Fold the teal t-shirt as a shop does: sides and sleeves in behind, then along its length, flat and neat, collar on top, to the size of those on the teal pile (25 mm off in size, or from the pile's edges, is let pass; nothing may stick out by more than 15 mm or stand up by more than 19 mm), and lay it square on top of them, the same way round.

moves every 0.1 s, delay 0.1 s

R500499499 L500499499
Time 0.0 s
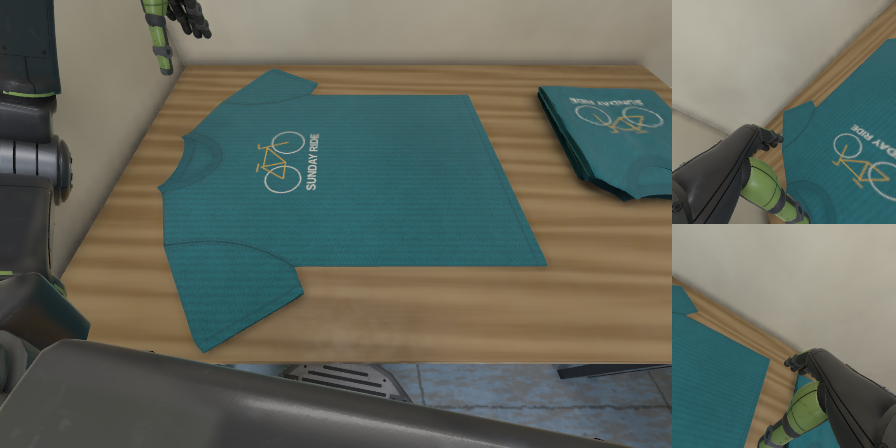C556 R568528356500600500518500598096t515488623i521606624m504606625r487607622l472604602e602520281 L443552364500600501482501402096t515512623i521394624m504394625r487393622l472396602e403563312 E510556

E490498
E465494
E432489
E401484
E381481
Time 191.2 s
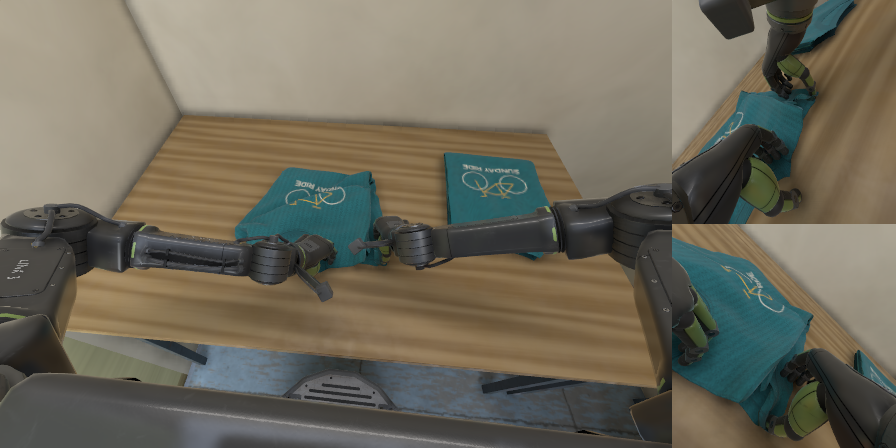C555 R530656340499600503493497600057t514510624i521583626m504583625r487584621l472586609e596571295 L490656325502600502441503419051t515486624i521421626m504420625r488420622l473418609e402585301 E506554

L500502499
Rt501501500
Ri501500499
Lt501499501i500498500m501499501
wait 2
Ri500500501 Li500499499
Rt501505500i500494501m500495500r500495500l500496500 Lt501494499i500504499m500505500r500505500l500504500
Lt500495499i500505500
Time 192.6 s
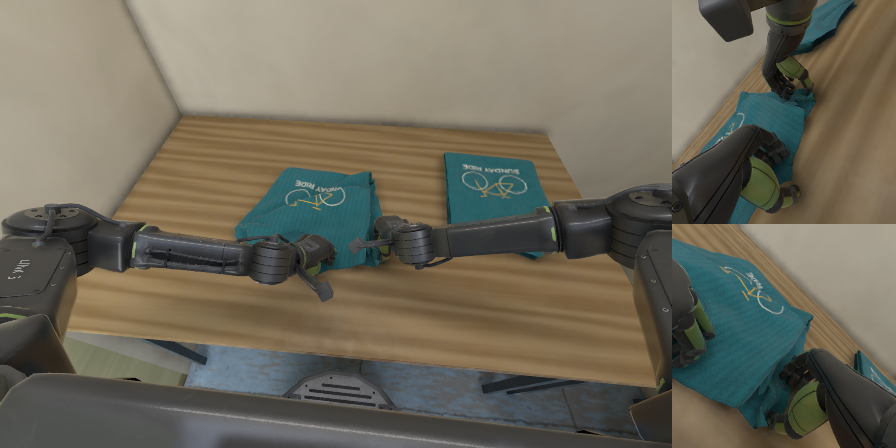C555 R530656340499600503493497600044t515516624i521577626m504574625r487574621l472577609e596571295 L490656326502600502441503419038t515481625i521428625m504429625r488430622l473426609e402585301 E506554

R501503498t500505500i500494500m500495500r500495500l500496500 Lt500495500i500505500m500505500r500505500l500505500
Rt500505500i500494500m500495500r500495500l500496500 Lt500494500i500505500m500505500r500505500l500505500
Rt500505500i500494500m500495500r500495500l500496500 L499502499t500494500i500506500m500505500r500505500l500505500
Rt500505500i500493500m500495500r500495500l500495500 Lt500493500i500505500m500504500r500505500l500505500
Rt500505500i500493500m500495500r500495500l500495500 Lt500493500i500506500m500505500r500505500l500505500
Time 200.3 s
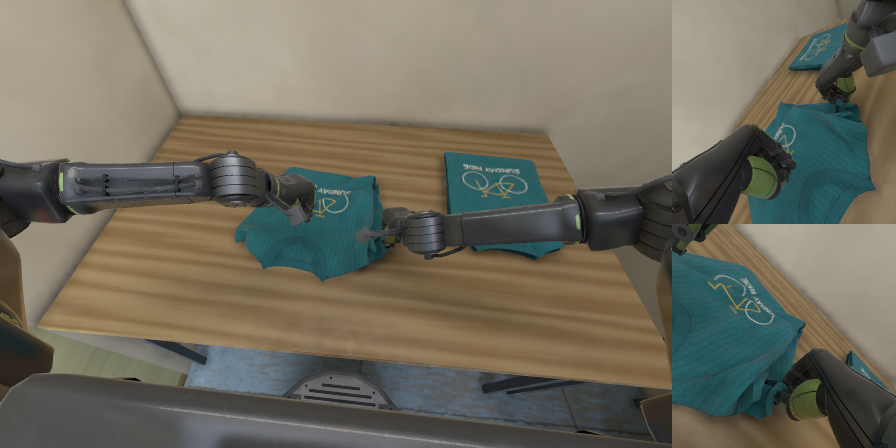C555 R533649340500600501494499600000t516542624i517558625m503549626r487547622l473549610e599565293 L482625341502600502439503421006t512462623i525442628m502441627r487443622l471440610e393564301 E506554

L507504493500507501500t501522499i499480499m501481498r501479499l501483499e504497504
L508505492500509500500t502511499i498490497m502490498l502490498
L508506491500510500500t502503500i497496496m501497499
L508508490499510500500t501501501i498497498
L508508490500511500500
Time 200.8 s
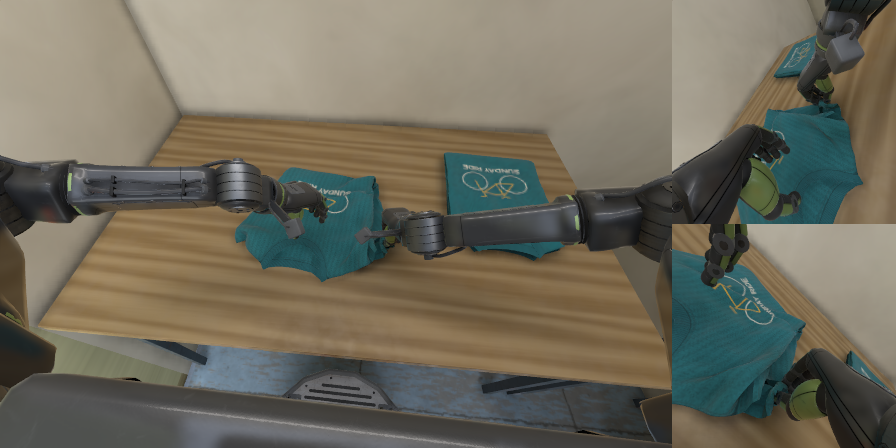C555 R533649340500600501494499600000t516542624i517558625m503549626r487547622l473549610e599565293 L485629338501600502427502432057t514489623i523419626m503417626r488418622l472416609e395564302 E506554

L508508490500511500500
L508508491500510500500
L508509491500510500500t501499501i499501500
L508509491500511500500
L508509491499511500500i499500499
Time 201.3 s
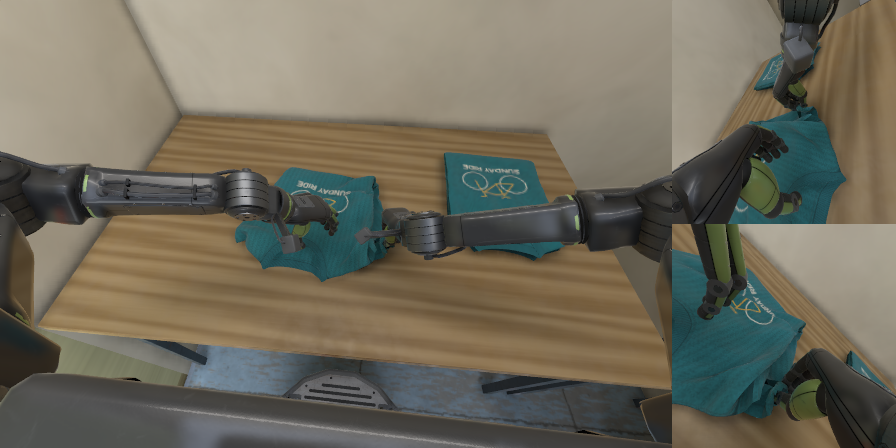C555 R533649340500600501494499600000t516542624i517558625m503549626r487547622l473549610e599565293 L490634333502600501415502448057t514489624i521418626m503417626r488418622l472415609e398565304 E506554

L508509491500511500500
L507510490500510500500
L508510489500509501500
L509510489500509501500
L508510490500509500500
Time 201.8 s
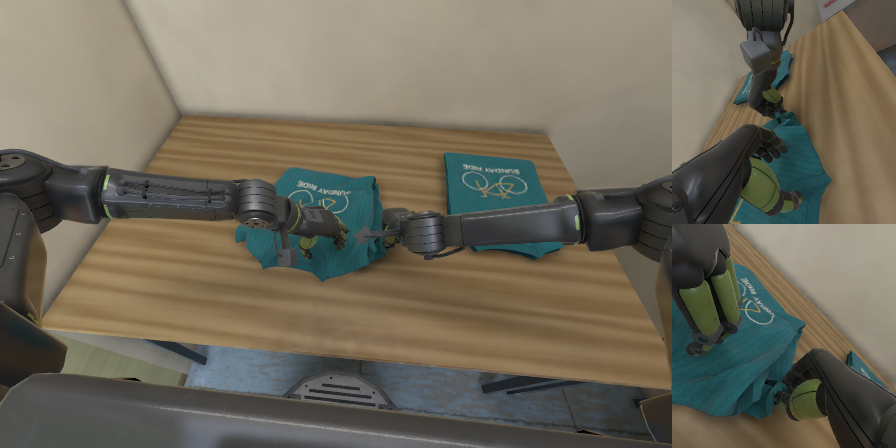C555 R533649340500600501494499600000t516542624i517558625m503549626r487547622l473549610e599565293 L493639329501600500407501464057t514489625i521417625m503417626r488418622l472415609e401566306 E506554

L507512490500509500500
L505514493500508500500
L503514495500507500500e510500506
L501514497500504500500e507502504
L501514498
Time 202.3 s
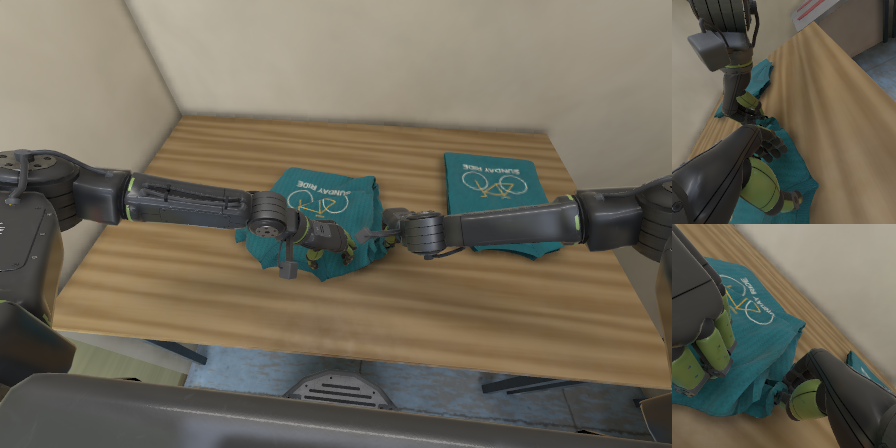C555 R533649340500600501494499600000t516542624i517558625m503549626r487547622l473549610e599565293 L497647325501600500402501479057t515489625i521417625m503417626r488418622l472415609e405568309 E506554

L500512499
L500508499
hold
hold
hold
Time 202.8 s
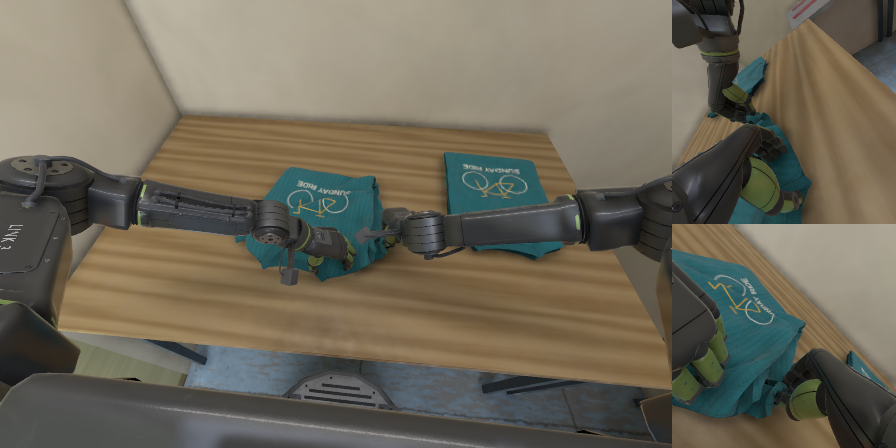C555 R533649340500600501494499600000t516542624i517558625m503549626r487547622l473549610e599565293 L497652325501600500402501480057t514489625i521417625m503417626r488417622l472415609e407571309 E506554

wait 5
L500501499
L500502499
L500502499
L500502499
L500502499
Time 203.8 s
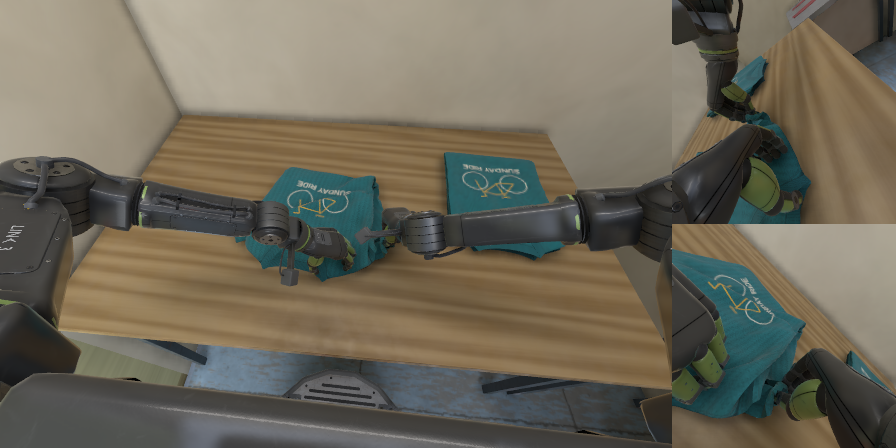C555 R533649340500600501494499600000t516542624i517558625m503549626r487547622l473549610e599565293 L497653325501600500402501480057t514489625i521417625m503417626r488417622l472415609e407571309 E506554

L500502499
L500502499
L501503499
L501503499m501501500
L500503498
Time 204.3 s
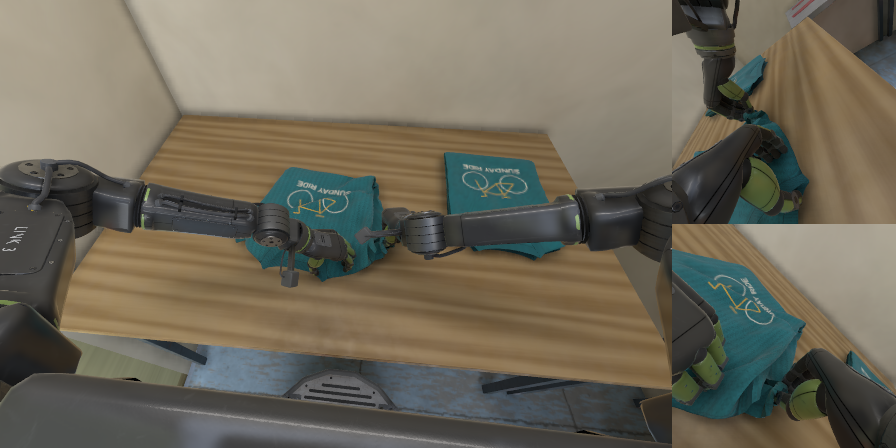C555 R533649340500600501494499600000t516542624i517558625m503549626r487547622l473549610e599565293 L497655325501600500402501480057t514489625i521417625m503417625r488418622l472415609e407572309 E506554

hold
R500499500
Lm500499500
L499503498t501500499
hold
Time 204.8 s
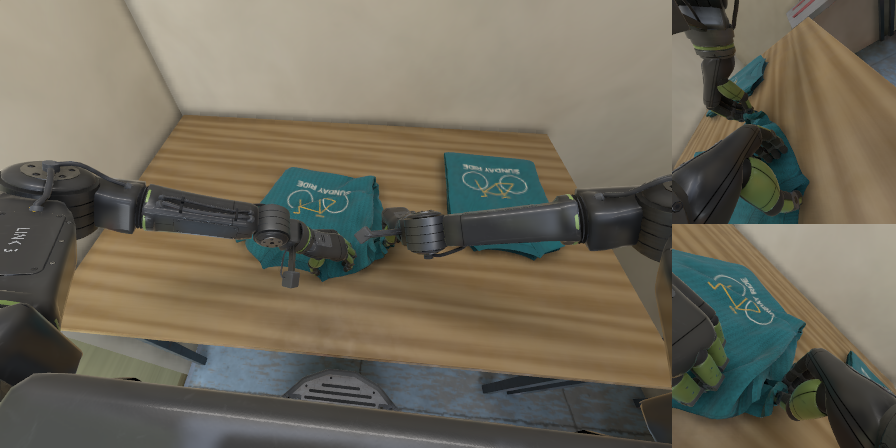C555 R533649340500600501494499600000t516542624i517558625m503549626r487547622l473549610e599565294 L497655325502600501402502480056t515489624i521418625m504418625r488418622l472415609e407573309 E506554

hold
Lt501499500m500499501
hold
Li501500501
Lm501498502
hold
Lt500494501i500505500m500504501r500505500l500506500
L499503497499500499500m500505500
L498503497500500498500t499495500i500505499m500505500r500505500l500506500
Lt500496500i500506500m500505500r500505500l500506500
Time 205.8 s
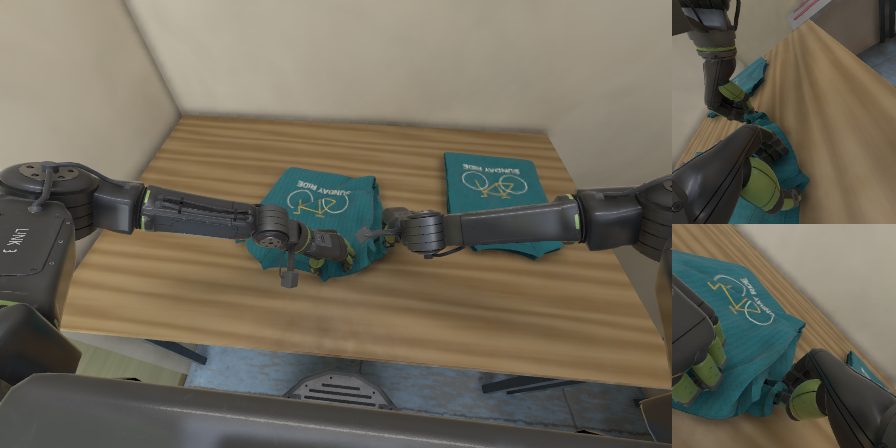C555 R533649340500600501494499600000t516542624i517558625m503549626r487547622l473549610e599565294 L497655325503600501402504480049t515485625i521422626m504422625r488422622l472421609e407573309 E506554

Lt500496500i500505500m500505500r500505500l500506500
Lt500496500i500505500m500505500r500505500l500506500
Lt500495500i500506500m500505500r500505500l500506500
L499502499i500506500m500505500r500505500l500505500
Lt500494500i500506500m500505500r500506500l500505500
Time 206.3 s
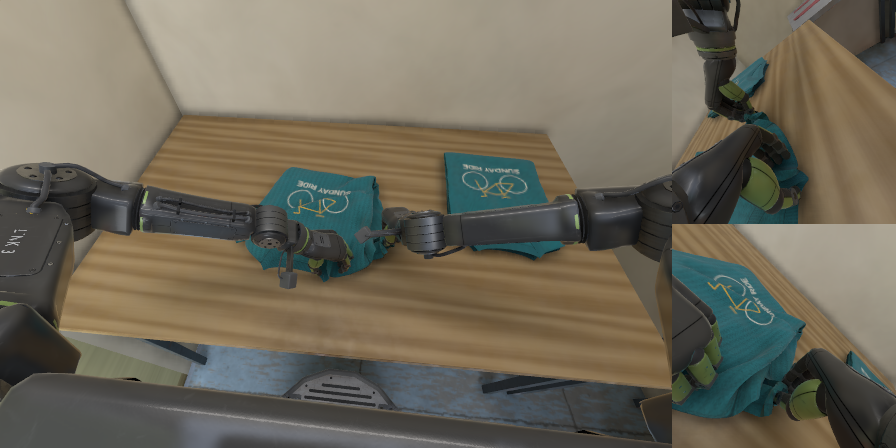C555 R533649340500600501494499600000t516542624i517558625m503549626r487547622l473549610e599565294 L497655325503600501402504480038t515483625i521431626m504429625r488430622l472430609e406573308 E506554

Lt500494500i500506500m500505500r500506500l500505500
Lt500493500i500506500m500505500r500506500l500505500
L500503498t500493500i500506500m500505500r500506500l500505500
Lt501492500i500506500m500505500r500506500l500505500
Lt501492500i500507500m500505500r500506500l500505500
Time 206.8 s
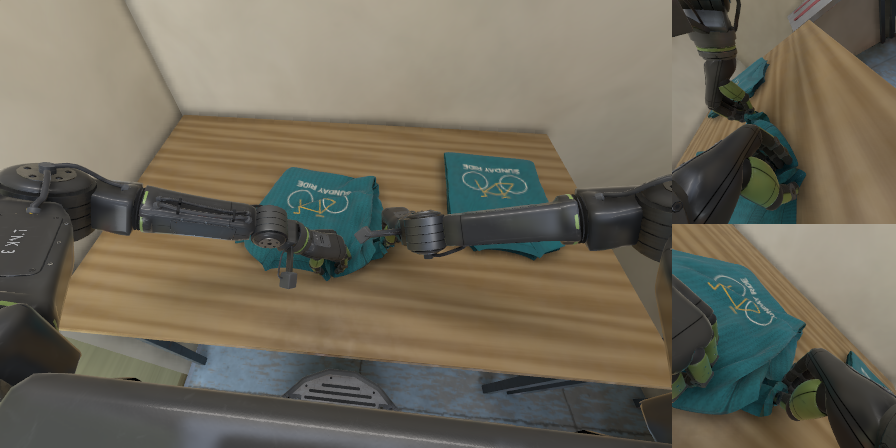C555 R533649340500600501494499600000t516542624i517558625m503549626r487547622l473549610e599565294 L497655325503600501402504480023t514476625i521440626m504437626r488440622l472439609e406573308 E506554

L499502499t501491500i500507500m500506500r500506500l501505500
Lt501491499i500507499m500506500r500506499l501505500
Lt501491499i500508499m500506500r500506499l500505500
L499503498t500492499i500507498m500506499r500506500l500505500
Lt500493500m500506500l500505500
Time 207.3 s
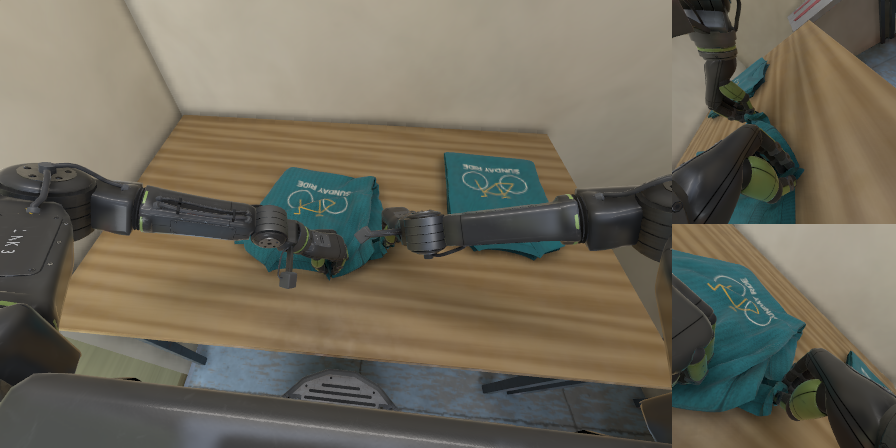C555 R533649340500600501494499600000t516542624i517558625m503549626r487547622l473549610e599565294 L497655325504600501402504480005t515467625i522449626m504446625r488449622l472447609e406573308 E506554

Lt500497499m500505500r500504500
Lt501498499m500506500
L499503499t502482495i498507498m500504498
Lt504465486i497515493m501507495
Lt507452475i497522488m501510493
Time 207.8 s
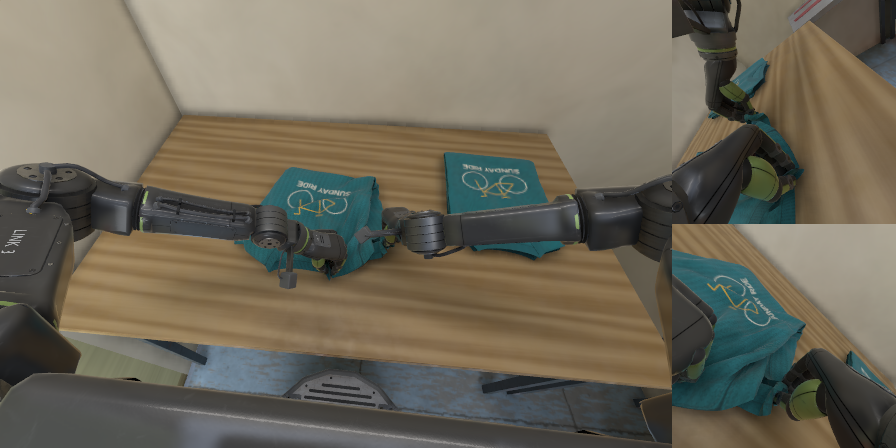C555 R533649340500600501494499600000t516542624i517558625m503549626r487547622l473549610e599565294 L497655325504600501402504480002t515466625i523450626m504449626r488453622l472451609e406573308 E506554

Lt507453473i496524487m501512493
Li494523488
Lt507454473i496525487
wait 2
L499499498t507453473i496527486m500514492
L499494499
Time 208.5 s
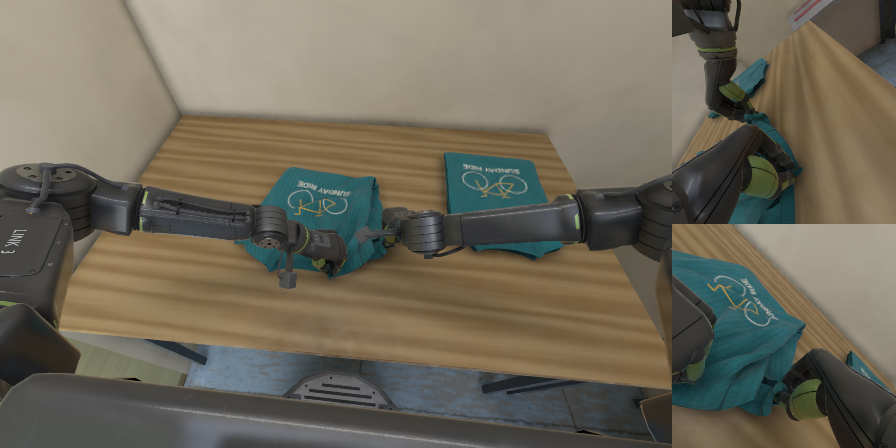C555 R533649340500600501494499600000t516542624i517558625m503549626r487547622l473549610e599565294 L497655325504600501402504480000t515464625i522449626m505449626r488453622l472451609e406573308 E506554

L498487500
L498482501
L497480503499499500500
L496480504
L496481505500498501500
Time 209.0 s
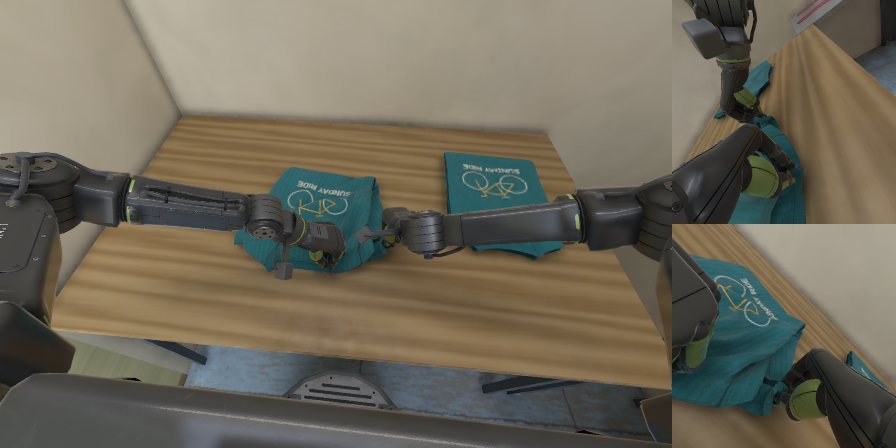C555 R533649340500600501494499600000t516542624i517558625m503549626r487547622l473549610e599565294 L495646327504600500402504479000t515464625i522449626m507449626r488453622l472451609e404567308 E506554

L495482506500497501500
L494483508
L494484509500498500500
L493485510500498500500
L493487510500498500500
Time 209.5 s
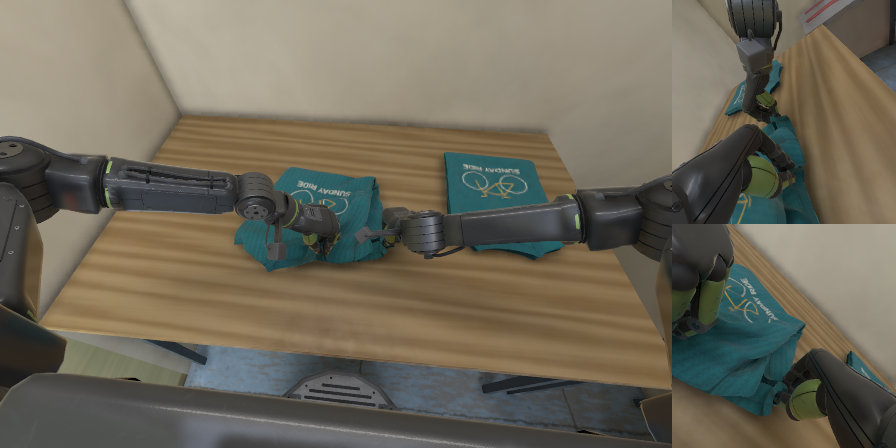C555 R533649340500600501494499600000t516542624i517558625m503549626r487547622l473549610e599565293 L492638331503600500403503475000t515464625i522449626m507449626r488453622l472451609e401562307 E506554

L494490508500498500500
L495493505
L498497502
hold
L501499499
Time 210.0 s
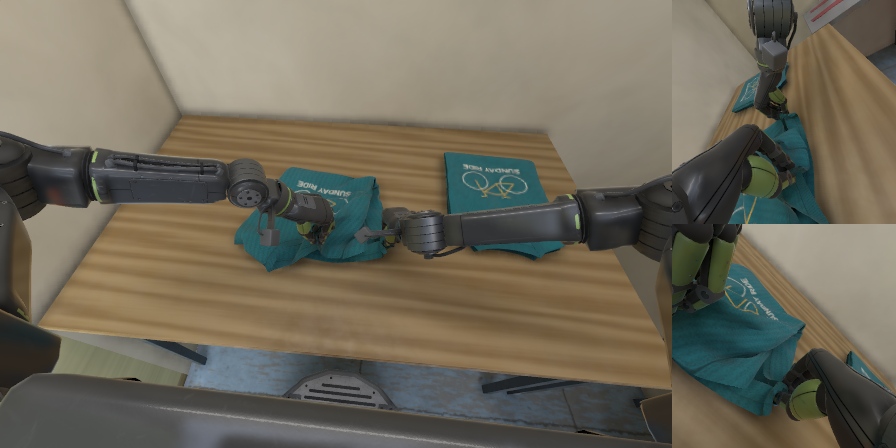C555 R533649340500600501494499600000t516542624i517558625m503549626r487547622l473549610e599565293 L490635335503600500404503473000t515464625i522449626m507449626r488453622l472451609e399560306 E506554

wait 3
R502497499 L498497500501499500500
R504494499501500500500 L496493502
R506490500 L494490504501499500500e496491498
R508487501501500499500 L492487505501498500500
R510484501502500499500 L489484507502497500500
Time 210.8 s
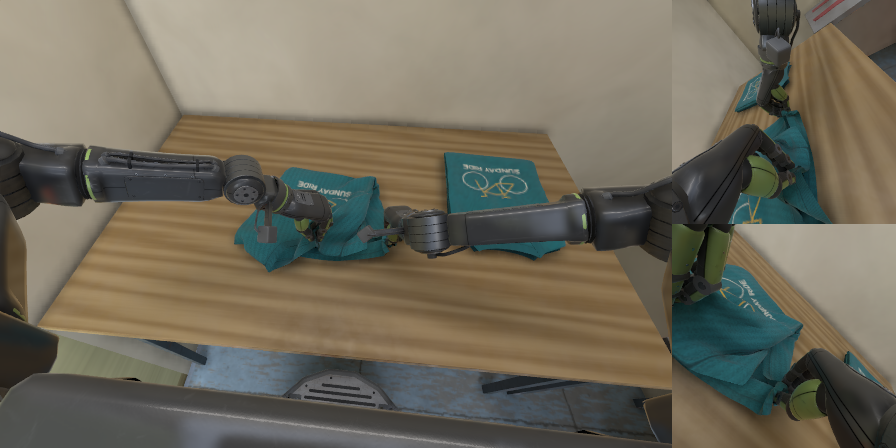C555 R535646341500600502494498600000t516542624i517558625m503549626r487547622l473549610e601563292 L488632336504600502404504471000t515464625i522449626m507449626r488453622l472451609e397557305 E506554

R511482501502500500500 L487481509502497501500
R513477503503500500500 L485477511502497501500
R515474503503500500500 L484475512503497500500
R517472504503500499500 L482473513503496500500
R517469505503500499500 L480469515503495501500
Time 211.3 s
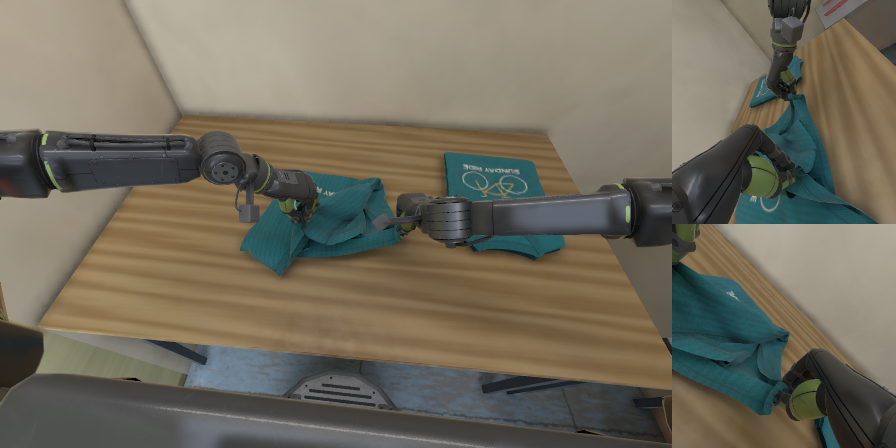C555 R541635342501600507494493600000t516542624i517558625m503549626r487547622l473549610e609555287 L480621343503600506406505466000t515464625i522449626m507448626r488453622l472451609e391552299 E506554

R517467505503500500500 L479468516504495501500
R517466506503500500500 L479469516504495500500
R517465506504499500500e511480486 L480469515504495500500m499515492e493487490
R516465507504500499500 L481468515503495500500e492488490
R516465507504500499500 L481468515504495500500e493493491
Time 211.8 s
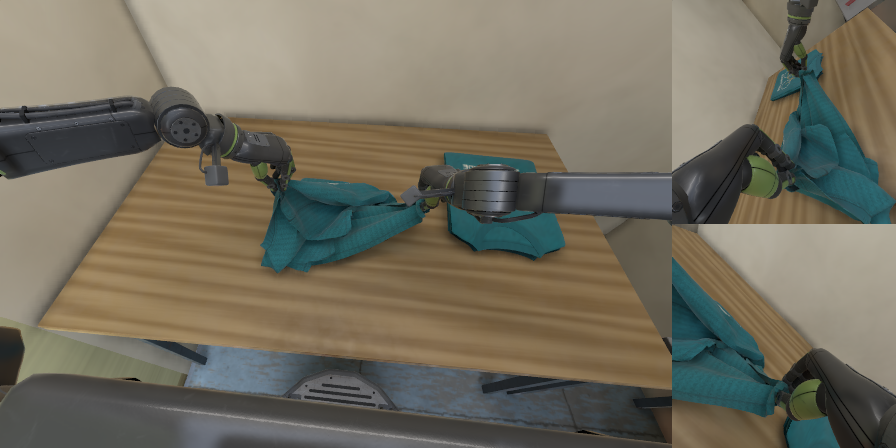C555 R551617346501599513493487599000t516542624i517558625m503549626r487547622l473549610e616545279 L469604352502599513410508458000t514464625i522449626m503448626r488453622l472451609e385546293 E506554

R516464508504500500500 L480470515504495500500t508452472m503515492e493495491
R516464508504500500500 L480470514504495499500e494494491
R516463509504500499500 L480469514504495498500e494495491
R516462509504500499500 L480470513504495499500e495495492
R515461510505500500500 L479469514504495499500m502516492e496494493
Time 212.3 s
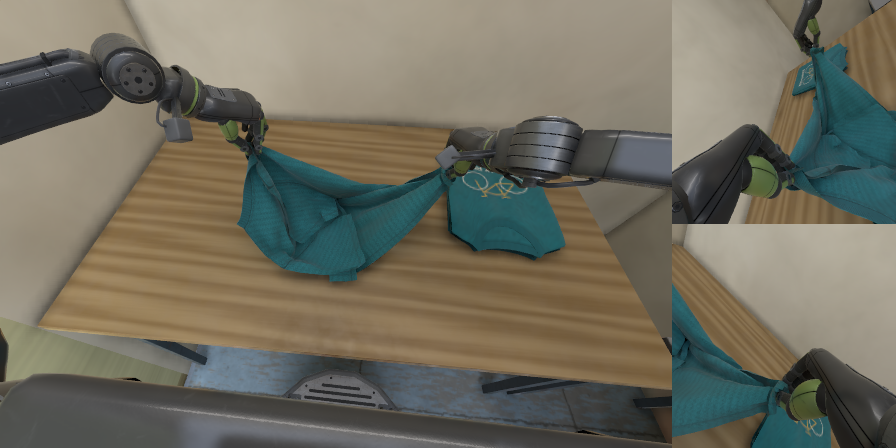C555 R559599351502598520493481598000t516542623i517558625m503549626r487547622l473549610e619538272 L459589360503598520414512451000t513464625i522449626m503448626r488453622l472451609e382544289 E506554

R515461511505500500500 L480469514504495499500
R515461511504500499500 L482469514505495498500
R514461511504500499500 L482469515505495498500m501516491
R512461511505500500500 L483469514504495499500i496527486
R511461512505500500500 L485468514504495499500
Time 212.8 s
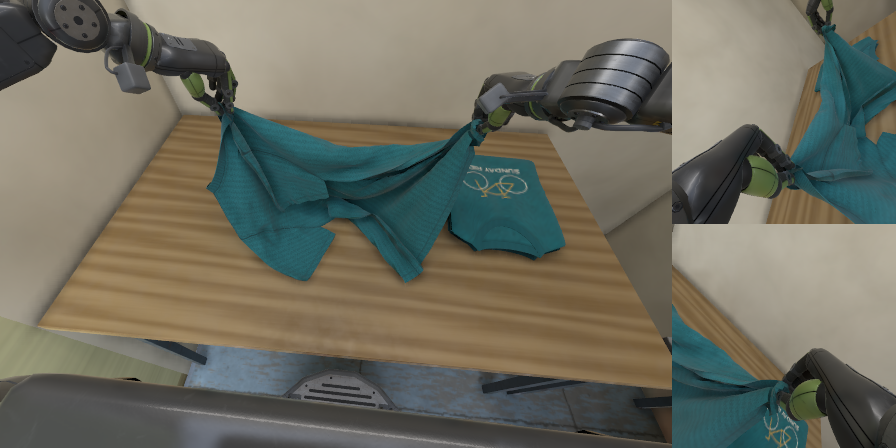C555 R567576358503596529493472596000t516542623i517558625m503549626r487547622l473549610e621532265 L447571370504596529420520444000t513464625i522449626m504448627r488453622l472451609e380540286 E506554

R511461512504500499500 L487468514505495499500
R509461512505501499500 L489467515505495498500t508451472e504490503
R507461512506501500500 L489466515505495498500e505490504
R506461512506501500500 L490465515506495498500m501517491e506490505
R507462512506501500500 L491465515506495497500e506490504
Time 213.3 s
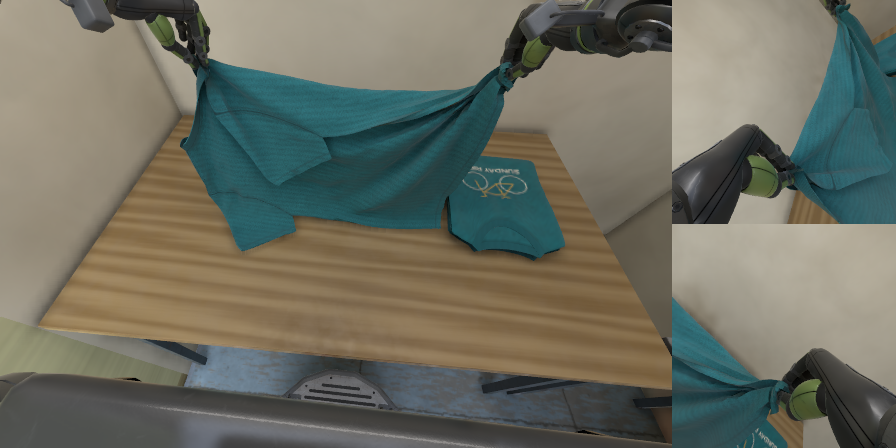C555 R572555366504593537493463593000t516542623i517558625m503549626r487547622l473549610e620526265 L440554379504593537426528439000t513464625i522450626m504448627r488453622l472451609e382536287 E506554

R506461513506501500500 L492464515506494497500
R506462513506501500500e492487504 L493465515506494497500
R505466512506501500500 L495467514506495497500t509451472
R504468511506501500500 L496469513505496498500
R504471509505501500500 L496472511505496498500
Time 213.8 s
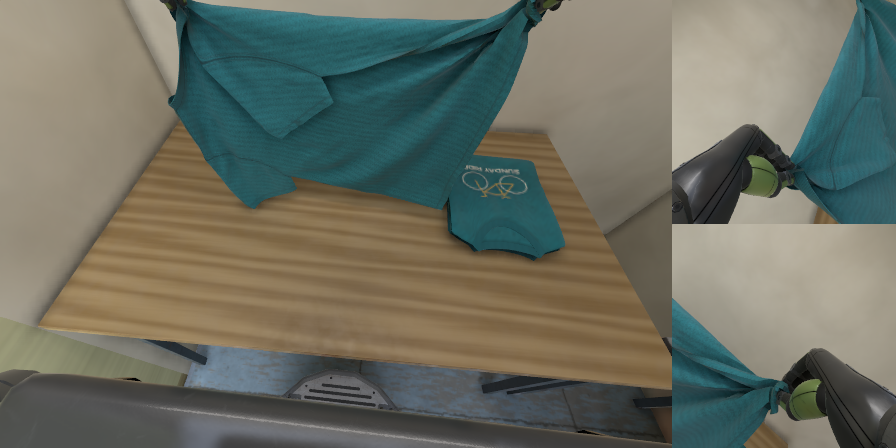C555 R575536374505588547494454588000t517543623i517558625m503549626r487547622l473549610e616521267 L437536388505588547434538435000t513464625i522450626m503448628r488453622l472451609e386531290 E506554

R503475508504500500500 L498475509504496498500
R502480506503500500500 L498480507503497499500
R501483505503501499500 L499483506503498499500
R501487503 L499487504503498499500
R501490502502500500500 L500490502
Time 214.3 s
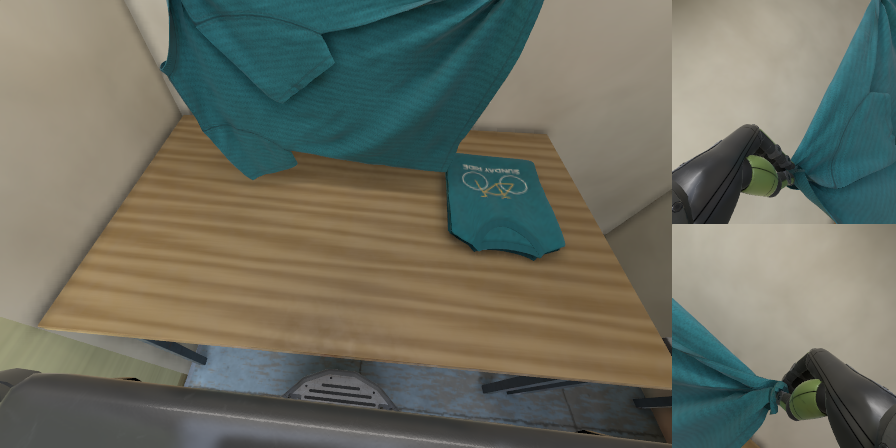C555 R576525378506585552495448585000t517543623i517558625m503549626r487547622l473549610e613518269 L435525393506585552439544434000t513464625i522450626m503447628r488453622l472451609e390528292 E506554

L500494500
R501498499 L500497499
hold
hold
hold
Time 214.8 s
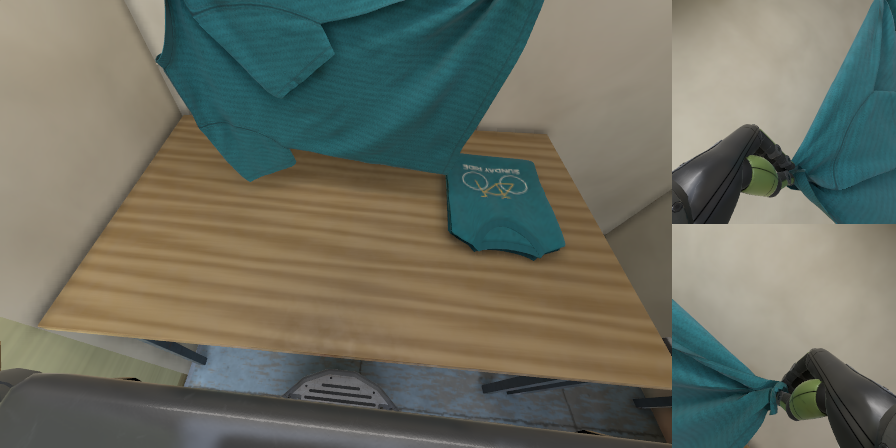C555 R577523379506585553495447585000t517543623i517558625m503549626r487547622l473549610e613518269 L435523394505585553440545434000t512464625i522450626m503447628r488453622l472451609e390527293 E506554

hold
R501499498
hold
hold
hold
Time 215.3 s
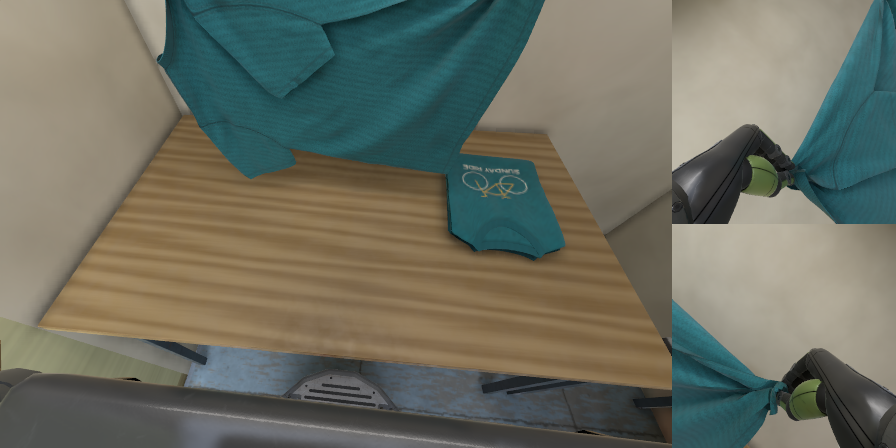C555 R577523379506585553495447585000t517543623i517558625m503549626r487547622l473549610e613518269 L435523394505585553440545434000t512464625i522450626m503447628r488453622l472451609e390527293 E506554

hold
hold
hold
hold
hold
B500502500
